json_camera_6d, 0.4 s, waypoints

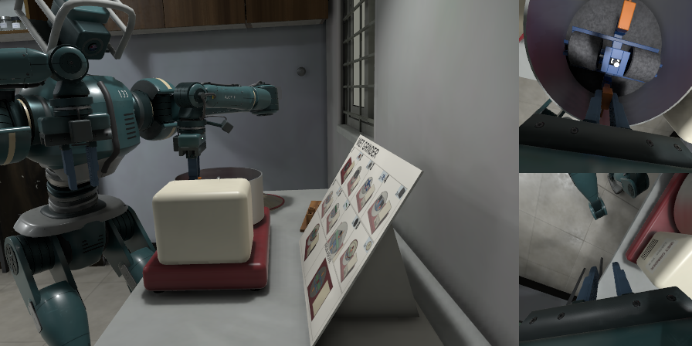R -324 15 737, 5 98 22, 80 -17 58, 26. L -160 20 991, 1 98 22, -3 22 -98, 15. Base. Camera 379, -5 -98 -20
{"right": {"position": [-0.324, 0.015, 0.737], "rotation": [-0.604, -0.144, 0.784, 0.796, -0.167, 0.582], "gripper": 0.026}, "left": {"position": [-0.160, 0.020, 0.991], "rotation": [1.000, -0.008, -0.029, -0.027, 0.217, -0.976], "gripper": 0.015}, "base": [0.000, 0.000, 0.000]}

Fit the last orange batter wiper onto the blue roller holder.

{"right": {"position": [-0.324, 0.015, 0.737], "rotation": [-0.604, -0.144, 0.784, 0.796, -0.167, 0.582], "gripper": 0.026}, "left": {"position": [-0.159, 0.046, 0.996], "rotation": [1.000, -0.002, -0.028, -0.027, 0.210, -0.977], "gripper": 0.000}, "base": [0.000, 0.000, 0.000]}
